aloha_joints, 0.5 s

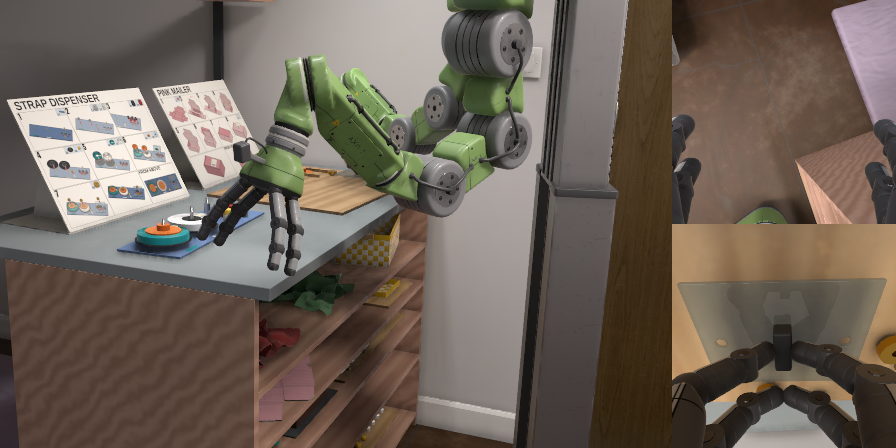R joints 53 23 25 68 116 131 92, 357 -684 47, -11 -32 -94, 95 -32 0, 9, tips 19 -13 146, 18 12 145, -18 6 144, -18 -7 144. L joints 45 -11 65 77 130 135 -129, 425 540 133, 30 30 -91, 82 -57 8, 126, tips 18 74 147, 18 -74 147, -18 -74 147, -18 74 147. Torso joints 677. Base. Camera 182 1621 449, 10 -96 -24, -99 -11 3
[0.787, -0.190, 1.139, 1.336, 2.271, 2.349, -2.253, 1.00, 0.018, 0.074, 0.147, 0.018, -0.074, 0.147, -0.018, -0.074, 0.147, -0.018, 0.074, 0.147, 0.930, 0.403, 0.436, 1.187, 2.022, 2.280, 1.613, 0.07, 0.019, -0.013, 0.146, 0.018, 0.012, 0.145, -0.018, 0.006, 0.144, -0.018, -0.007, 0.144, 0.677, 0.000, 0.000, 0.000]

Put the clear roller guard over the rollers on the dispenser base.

[0.787, -0.190, 1.140, 1.336, 2.271, 2.349, -2.253, 1.00, 0.018, 0.074, 0.147, 0.018, -0.074, 0.147, -0.018, -0.074, 0.147, -0.018, 0.074, 0.147, 0.851, 0.240, 0.593, 1.316, 2.008, 2.384, 1.284, 0.00, 0.019, -0.001, 0.141, 0.018, -0.005, 0.138, -0.018, -0.004, 0.139, -0.018, 0.003, 0.139, 0.677, 0.000, 0.000, 0.000]
